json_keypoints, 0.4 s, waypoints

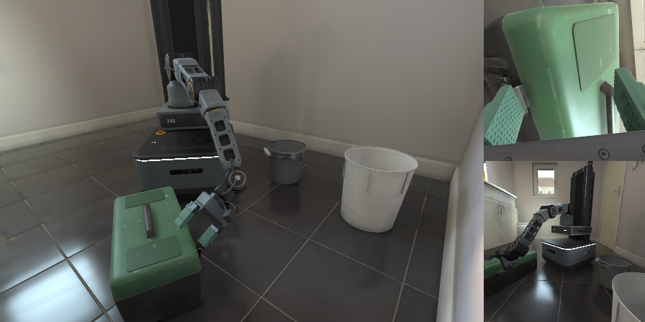R 669 67 189, 46 -70 -55, 19 -53 83, 93. Camera 1211 162 637, -91 8 -41, 9 100 -2
{"arm": {"points": [613.3, 150.5, 254.6, 658.2, 96.7, 141.9, 679.8, 37.3, 235.7]}}

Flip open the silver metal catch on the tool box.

{"arm": {"points": [593.6, 168.3, 230.1, 649.8, 115.2, 122.1, 674.0, 63.0, 220.6]}}
